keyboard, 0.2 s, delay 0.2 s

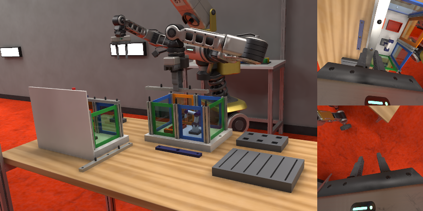R -225 162 1905, 0 100 0, -98 0 -21, 39. L 58 235 1218, -1 100 -1, 56 1 83, 19. Base. Camera 477, -2 24 97, 100 7 0

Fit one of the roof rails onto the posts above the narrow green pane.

L> f13 w1 x19
